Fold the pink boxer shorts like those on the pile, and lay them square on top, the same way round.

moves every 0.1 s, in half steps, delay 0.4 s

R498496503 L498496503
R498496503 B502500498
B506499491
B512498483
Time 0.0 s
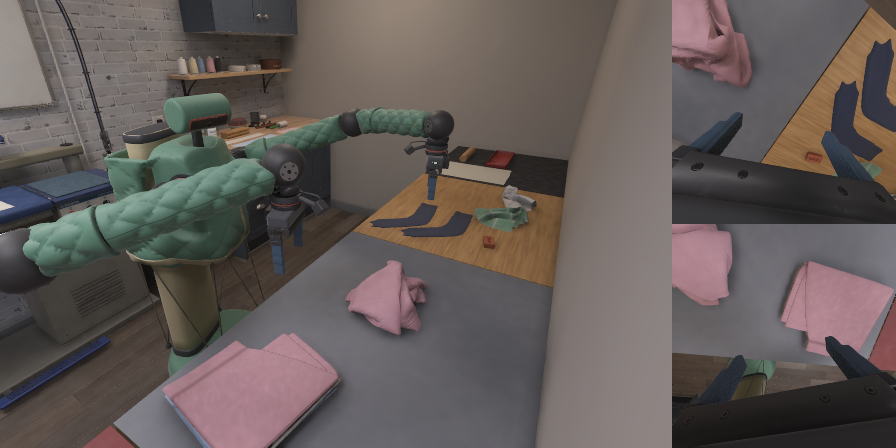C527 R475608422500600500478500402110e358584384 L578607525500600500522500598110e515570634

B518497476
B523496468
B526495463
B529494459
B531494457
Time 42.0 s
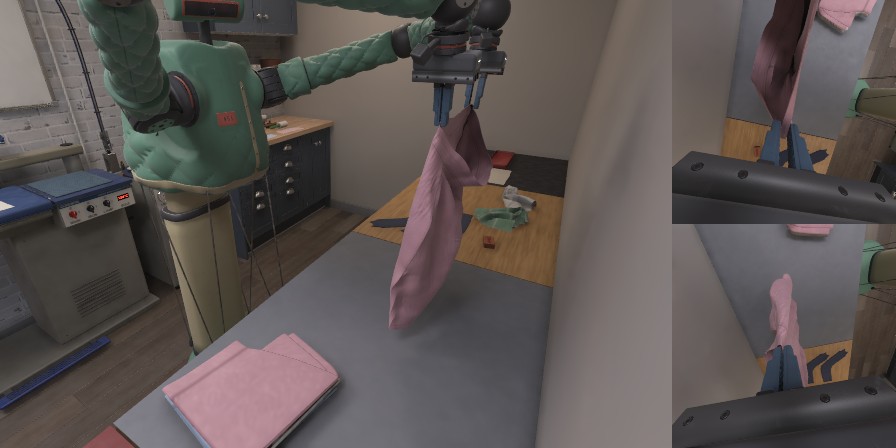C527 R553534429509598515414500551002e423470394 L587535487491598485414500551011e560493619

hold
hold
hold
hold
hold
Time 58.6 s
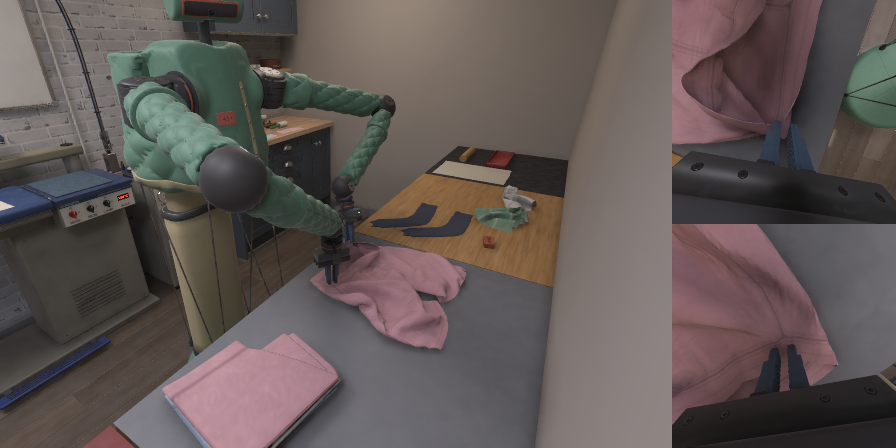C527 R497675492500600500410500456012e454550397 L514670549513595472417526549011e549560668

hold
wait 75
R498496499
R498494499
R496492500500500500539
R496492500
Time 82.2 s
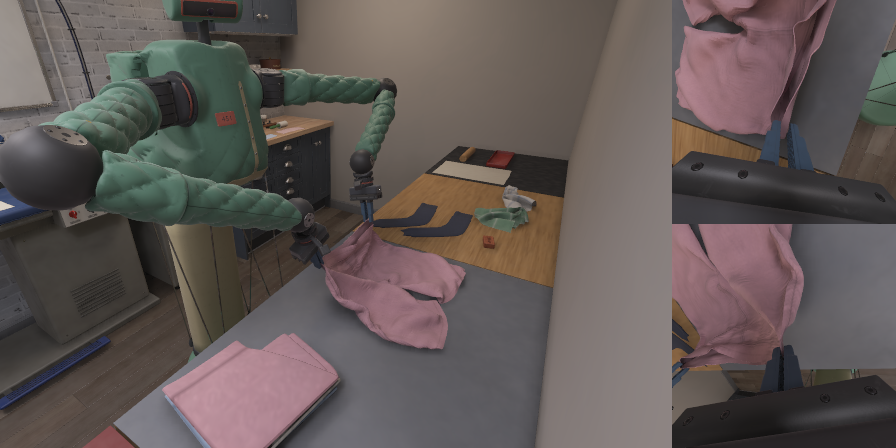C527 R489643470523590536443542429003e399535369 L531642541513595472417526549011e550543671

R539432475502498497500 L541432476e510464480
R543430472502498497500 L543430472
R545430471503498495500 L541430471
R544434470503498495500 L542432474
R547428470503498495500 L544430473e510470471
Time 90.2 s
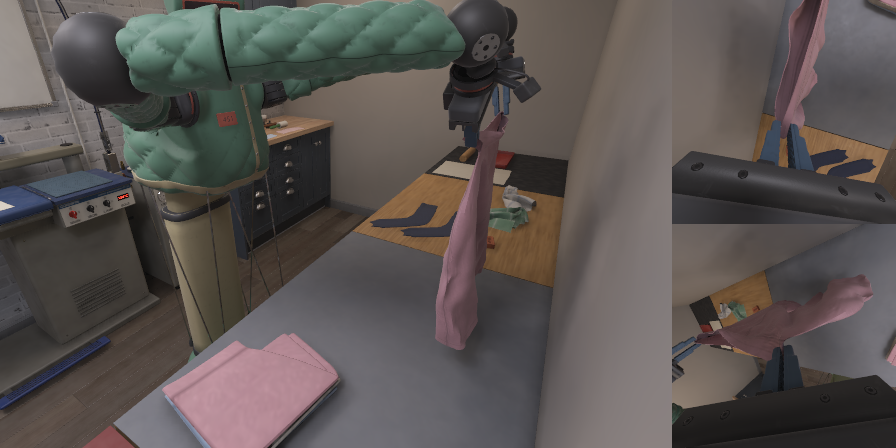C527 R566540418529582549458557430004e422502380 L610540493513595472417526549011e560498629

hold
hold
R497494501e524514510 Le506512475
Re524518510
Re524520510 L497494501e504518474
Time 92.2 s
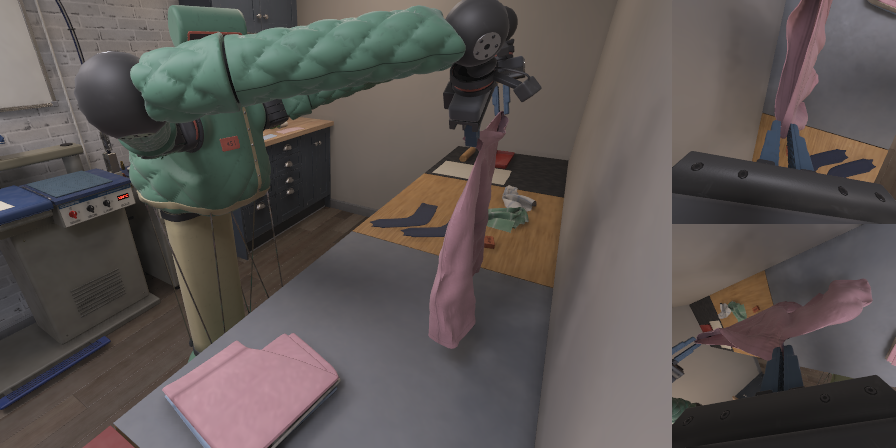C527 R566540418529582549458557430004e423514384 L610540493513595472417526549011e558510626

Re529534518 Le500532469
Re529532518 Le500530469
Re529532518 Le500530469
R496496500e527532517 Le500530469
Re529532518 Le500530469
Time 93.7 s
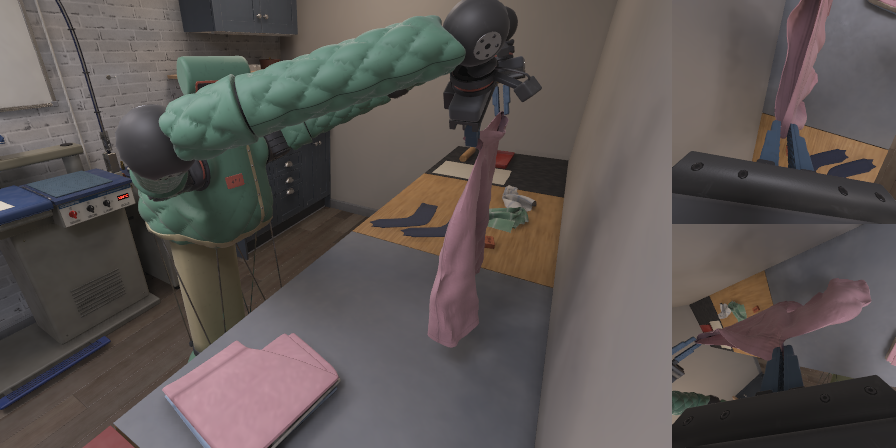C527 R566539418529582549458557430004e427532391 L611540493513595472417526549011e554529618

hold
hold
hold
hold
hold
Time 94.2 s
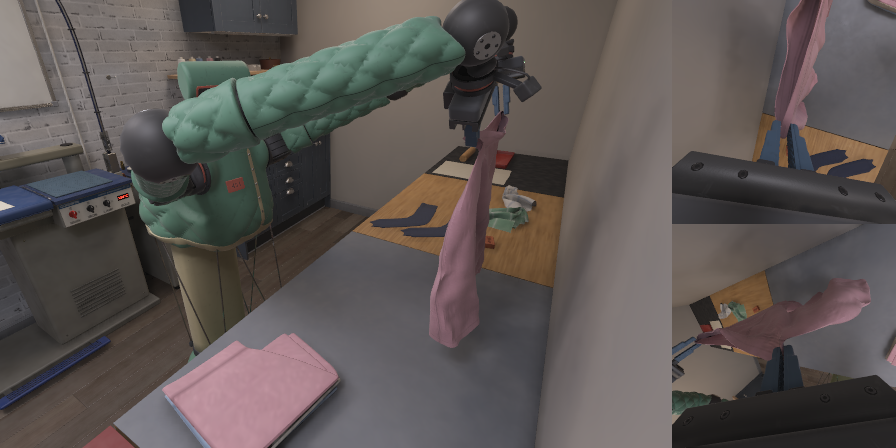C527 R566539418529582549458557430004e428533392 L610539493513595472417526549011e553530617

hold
hold
hold
hold
hold
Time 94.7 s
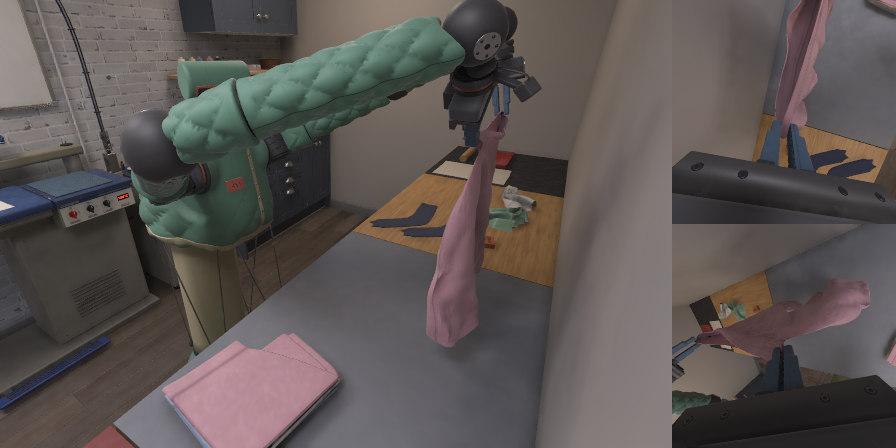C527 R566540418529582549458557430004e428534392 L610540493513595472417526549011e553530617

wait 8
R511498490 L511496493
R526498481 L525498482
R541504471501498498500 L538506472
R543514468 L539512470
R525528475 L521524477
R497540489 L498538492
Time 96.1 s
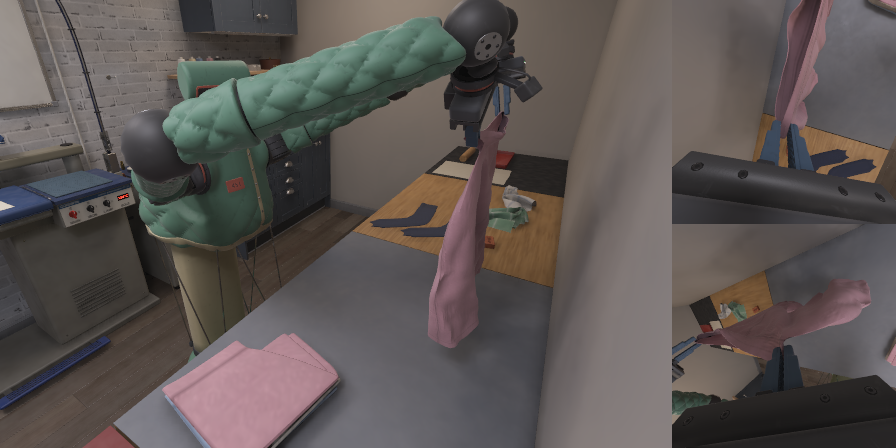C527 R567539417529582549458557430004e429534393 L611539492513595472417526549011e553530616

R477550500e493530484 L479550504
R467556508 L469558509
R461558514 L462560517
R458558519 L457558521500502500500e510528525
R453552523 L455552524
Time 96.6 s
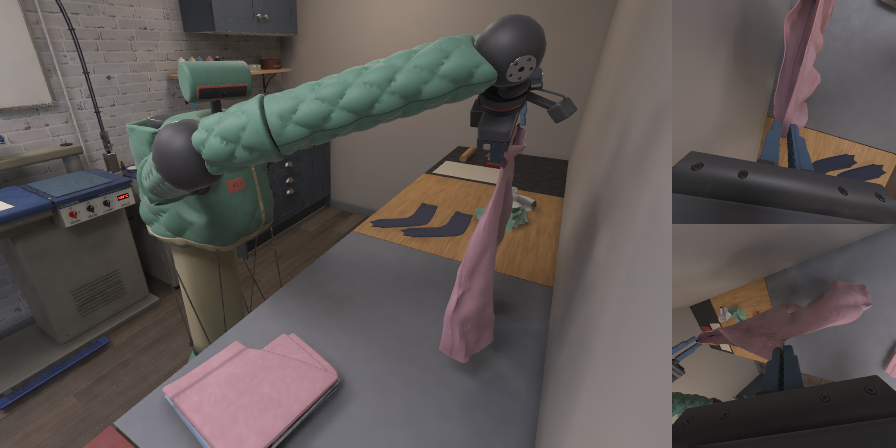C527 R575547410529582550458558430004e436538395 L619547485513595472417526549011e555533609

R448550527 L450550528
R448548527 L450546528501500503500
R451546526e474524482 L450546528
R453546527e474520484 L452548529501500503500
R453546527 L452548529502500504500
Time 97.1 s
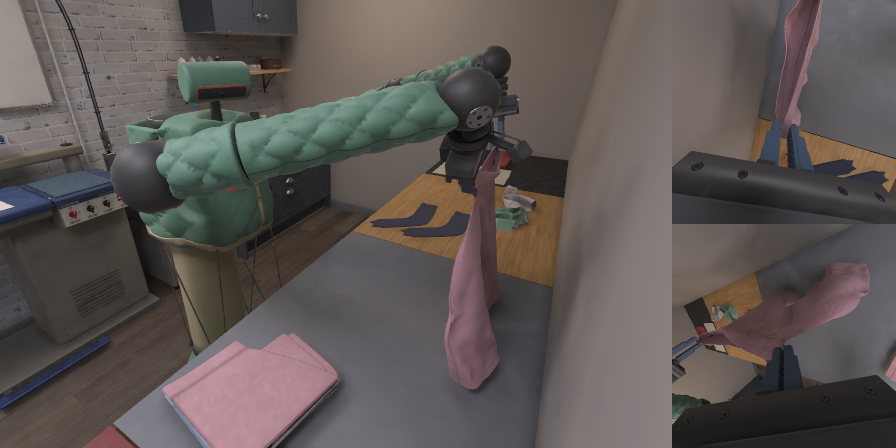C527 R565563414530582549459558430004e423545385 L609563490514595472417527550011e557540622

R453548527 L453546530502500504500
R451548526 L453548530502500504500e502518520
R450548528 L452548529502500504500
R449546530 L450546528
R450546528e478520489 L452544529502500504500
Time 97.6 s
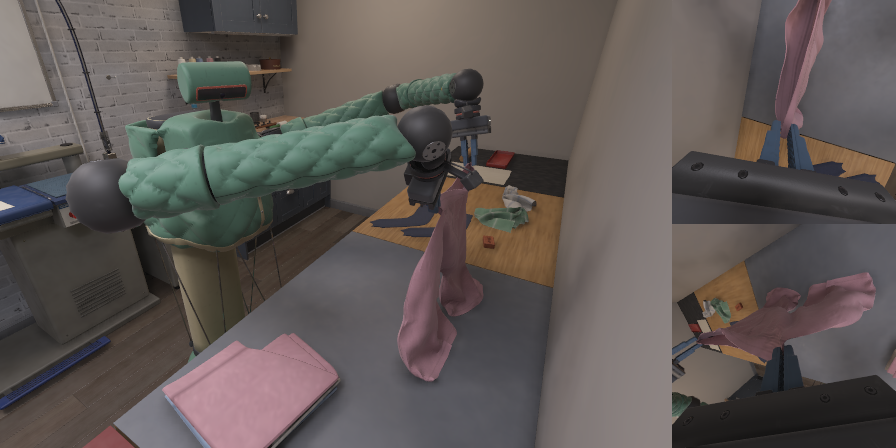C527 R552577422530582549459558430004e410550378 L596577497512595472417525550011e557546634

R453548527 L453546530
R453546527 L453548527502500504500
R452548529 L452552529504500505500
R454546526 L453548527503500507500
R451548526e481520493 L453546527e500520516
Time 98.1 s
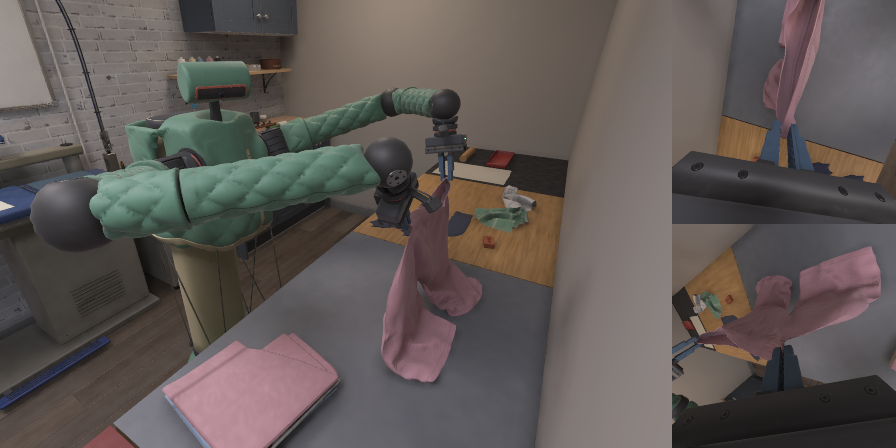C527 R539591429530582549459558430004e399556374 L583591505509596474416522550011e556551644

R451550526e481518493 L452548529502500504500e500518516
R453548527e483520494 L452548529504500505500e502520513
R453548527 L453550530503500507500e501524514
R453550527 L455550529
R454548526 L456548527502500504500
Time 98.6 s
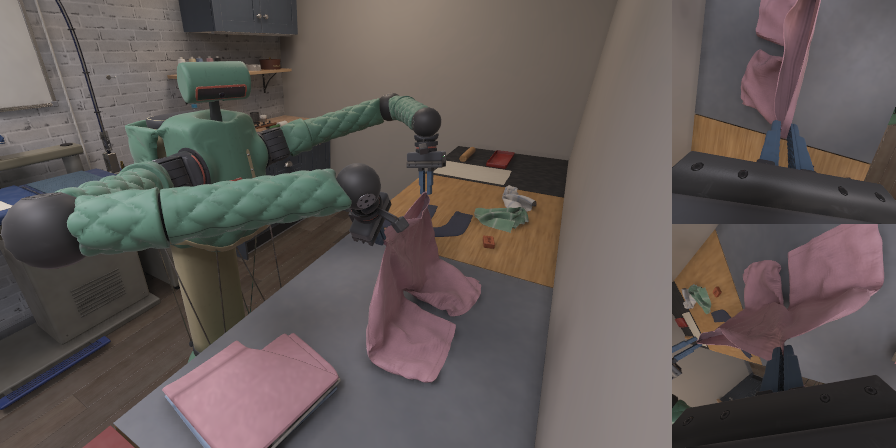C527 R528603436530582550459558430003e389561370 L572604511506597476415517550011e555557652

R454548526 L455548529504500505500
R454548526 L453550527504500505500
R456550527e486516496 L456550527504500505500
R456552527 L456550527503500507500e500520507
R456550527 L456550527e499520509
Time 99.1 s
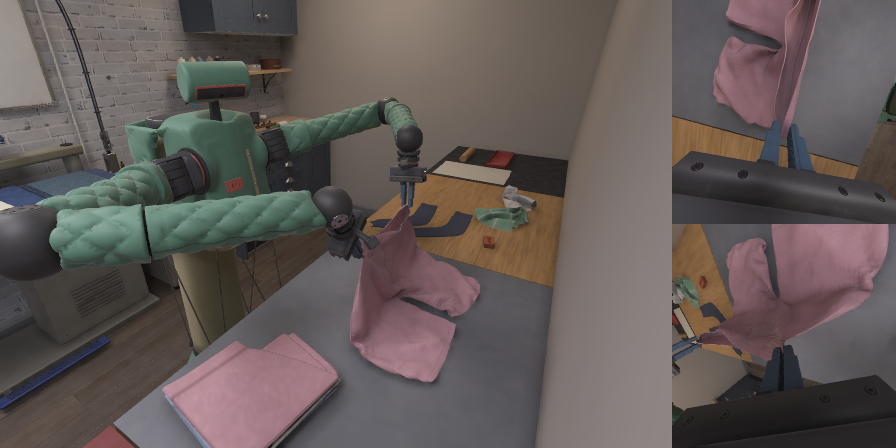C527 R514619444530582550459558430003e381566368 L558619520502598478415513551011e554562658

R454550526 L456550527502500504500e501524505
R454552526 L455552529504500505500e501522505
R457552525 L456552527503500507500
R457552525 L457550525503500507500
R453552527 L456552527
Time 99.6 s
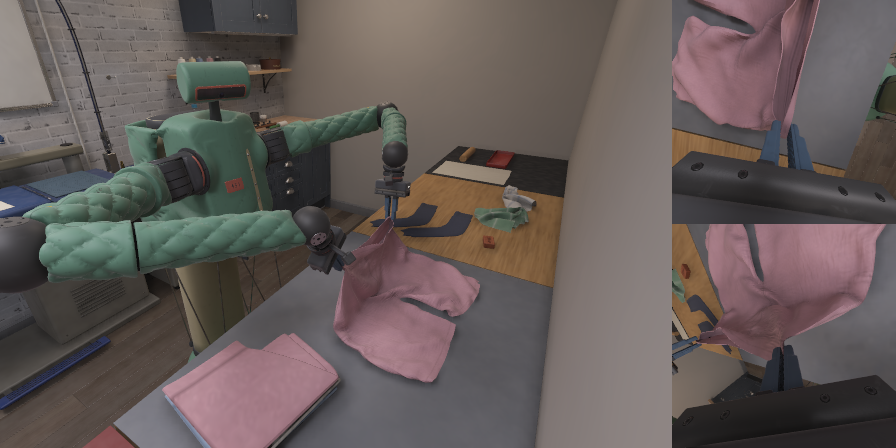C527 R502634451530582550459558430003e374571367 L546634527497598481414507551011e552568663

R453550527 L455552529502500504500
R454550526 L455548529502500504500
R456548527e496516500 L455548529502500504500e501518503
R453548527e494516499 L455548529
R453548527e496522500 L453548527501500503500
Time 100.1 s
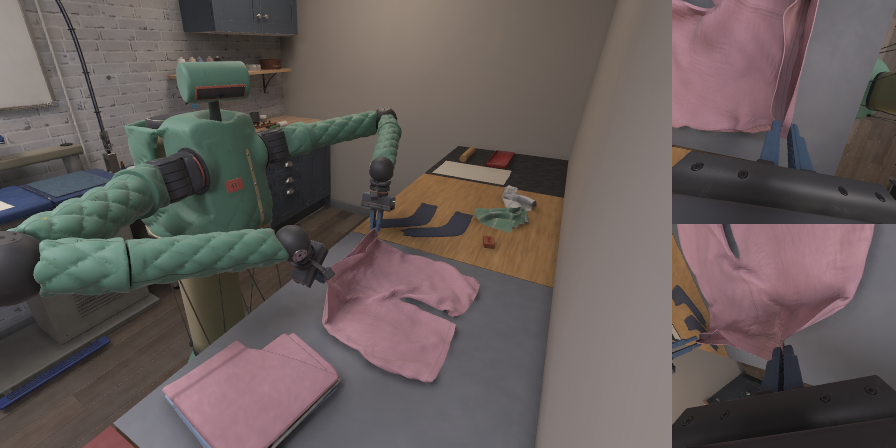C527 R490649459530582550459558430003e369577367 L534649534493598484414502551011e552574666

R454546526e494522499 L455546529502500504500
R459540524e498518499 L458540526
R470530519 L470530519
R481518512 L480518514
R489506507 L489506507
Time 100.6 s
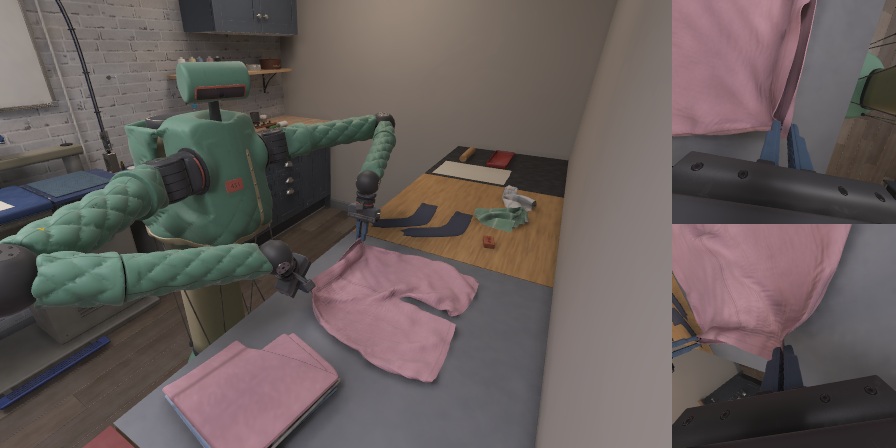C527 R478663466530582550459558430003e364583366 L522663541490598485414499551011e551580670

R493500503 L496500502
R497498501
hold
hold
hold
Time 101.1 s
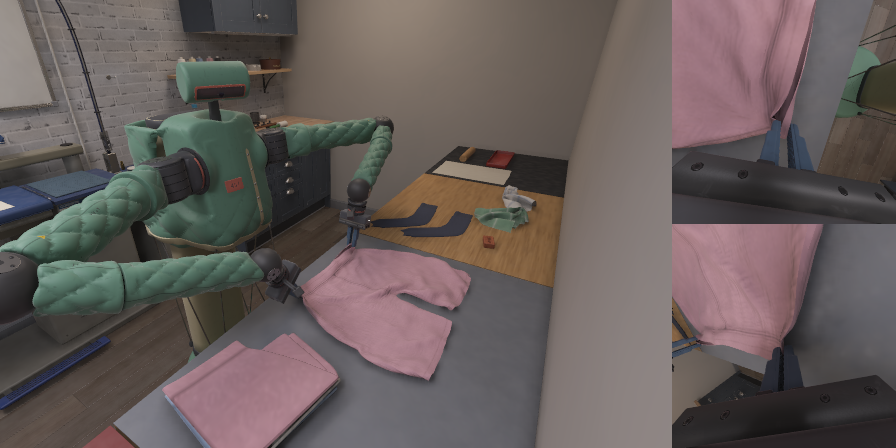C527 R471671470530582550459558430003e363586366 L515671546489598486414497551011e550584671

hold
R499498502 L500498504
hold
hold
hold
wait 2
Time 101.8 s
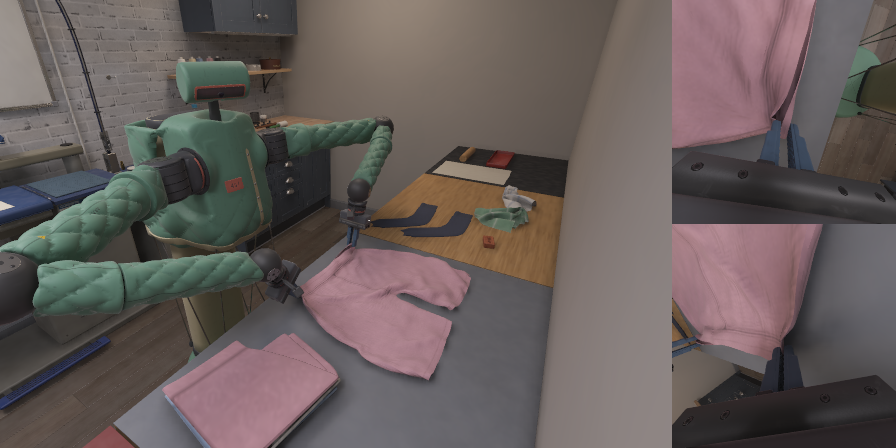C527 R471671470530582550459558430003e363586366 L515671546489598486414497551011e550584671

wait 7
B498500500
B489500500
B474500500
L492494505500500500500 B462500500
B454500499
R495494504 B457500499
B467500500
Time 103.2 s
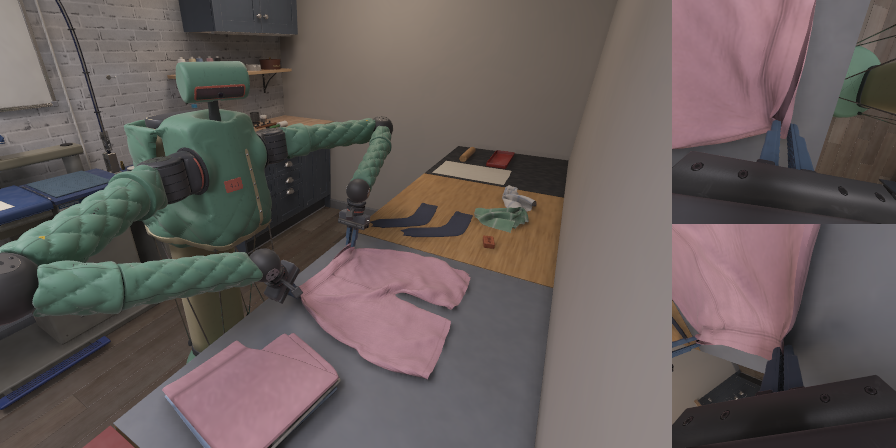C527 R469671471529582550458558430003e361586367 L513671547488598486414497551011e548584673

B481500500
hold
hold
hold
hold
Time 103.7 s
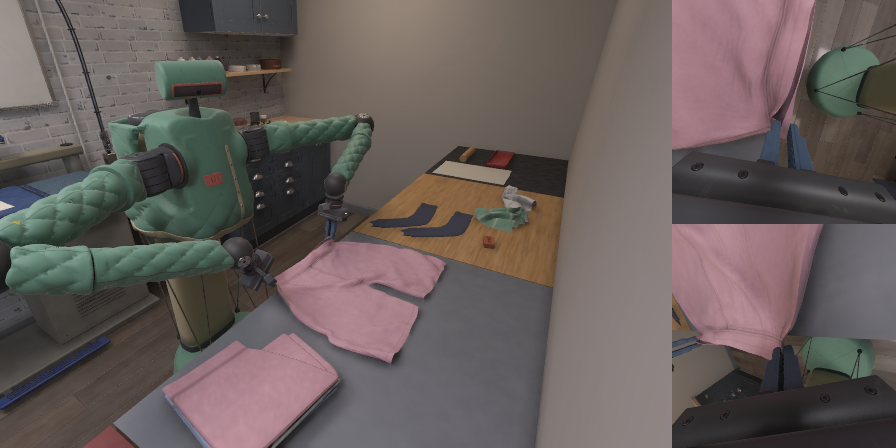C527 R449670483530582549459558430003e343586378 L493670559489598486414498551011e530584683

R492494505 L492494505
hold
hold
L500498500500500500511
R499498502
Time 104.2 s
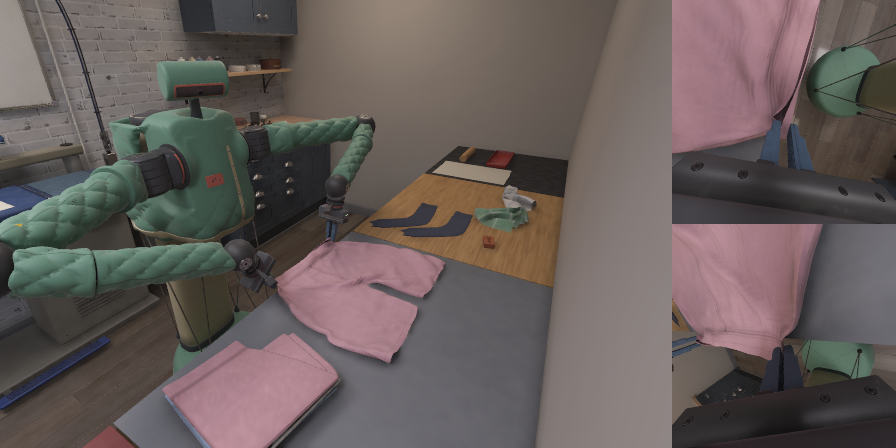C527 R450671483530582550458558430003e342586379 L494671558488598486414497551011e529584684

hold
hold
L499498502
hold
hold
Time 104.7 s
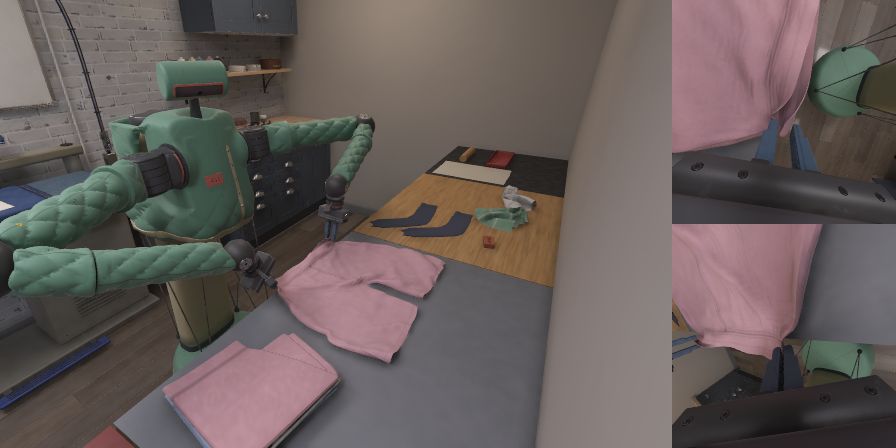C527 R450671482530582550458558430003e342586379 L494671558488598486414497551022e529584684

L495488504
L492474509
L495454511504496498500
L499436513507490492500
L501432510508486491500e501464491
L502436504510482492503
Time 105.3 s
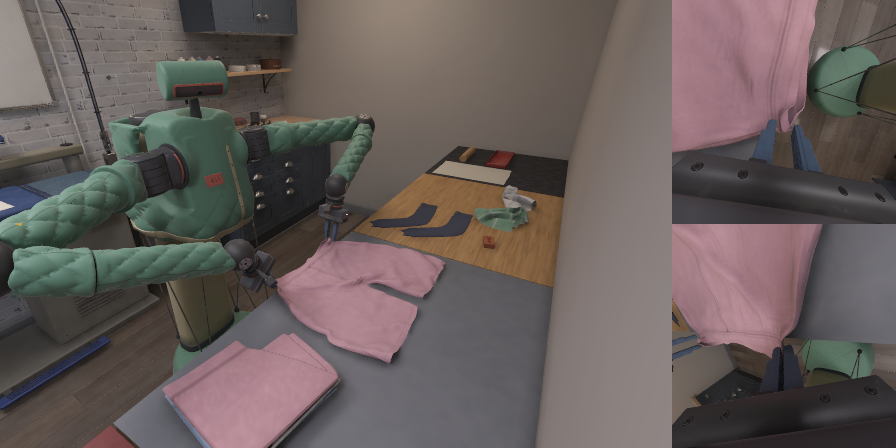C527 R450671482530582550458558430003e342586379 L494670558488598486414497551022e529584684

L505442491508480495500
L511446478505478499500
L516450465503478499500
L521454454503478499504e523466446
L526454441503478499500
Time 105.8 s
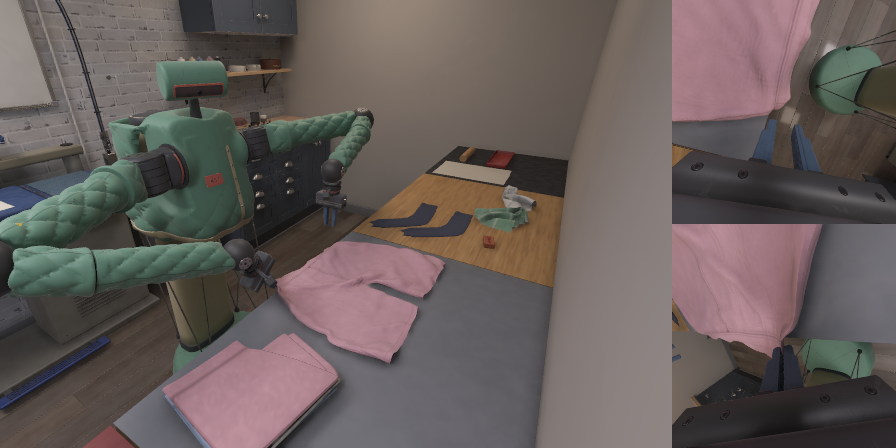C527 R450671483530582549458558430003e342586379 L494655561495600491409499542025e528577685

L529458433503478499500
L531460425503478499500
L533462422503478499505e525468412
L536466419501478498500e522468410
L535468416501478498500
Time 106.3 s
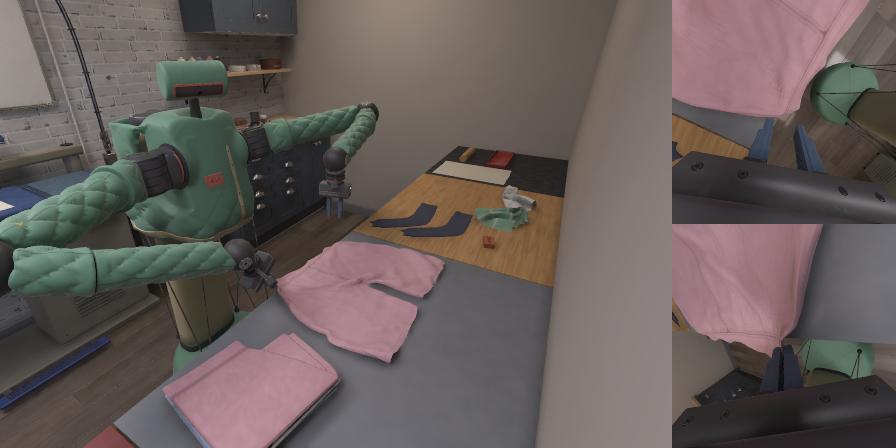C527 R450671483530582549458558430003e342586379 L499642550498600494402499522029e533568673

L534472413503476499500
L533476415503478499504
L530480415501478498500
L529484417501478498500e508486409
L525488424501478498500e504484413
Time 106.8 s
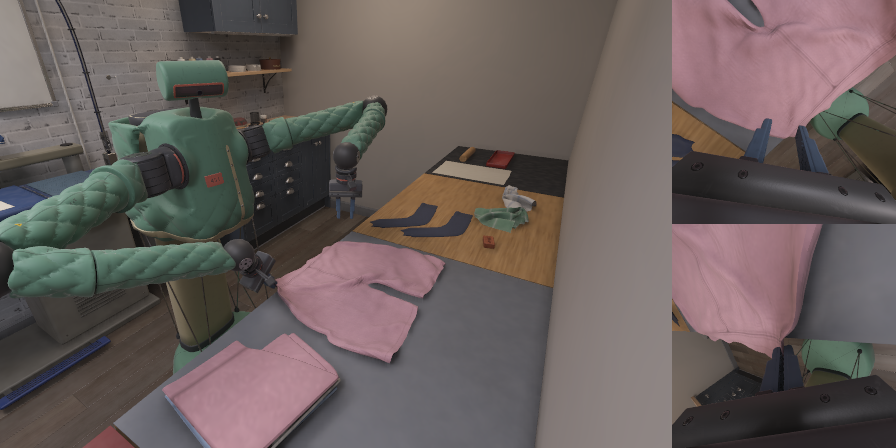C527 R450671482530582550458558430003e342586379 L509632527499600497400499501034e539559650

L520492428501478498503e503494418
L517496430501480498500
L514498431498480499500
L513500433498480499500
L514502431498482499500
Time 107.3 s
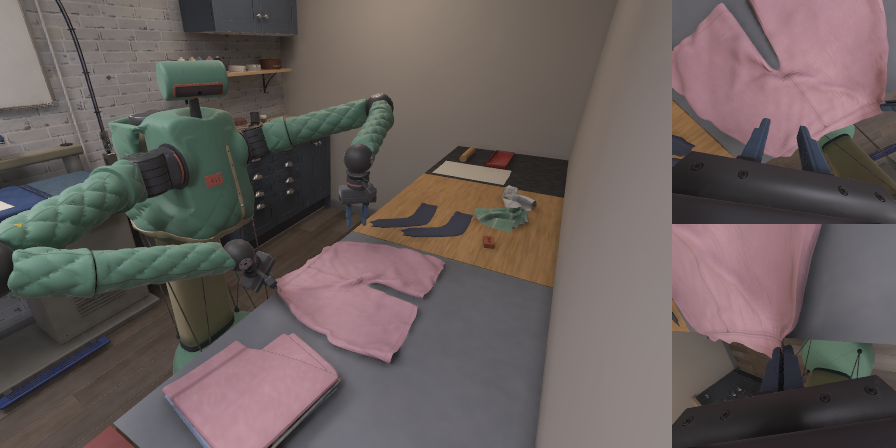C527 R450671482530582550458558430003e342586379 L517628503500600500402500479038e541554627

L510502429498482499500
L510504429500480500503e492506420
L509506428500480500500
L507506427498480499504
L507510427498482499500
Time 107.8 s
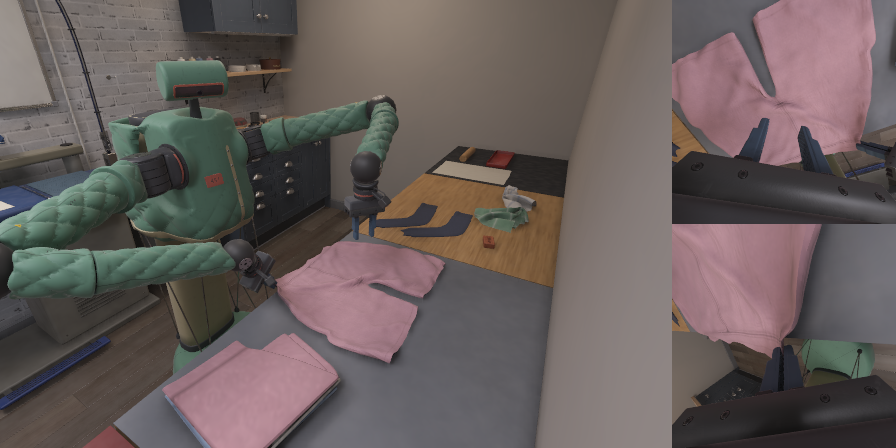C527 R450671482530582550458558430003e342586379 L522628483500600500408500461041e541554607

L507512427498482499500
L505514426498480499500
L504514425498480499500
L502518424498480499500
L502520424498480499503
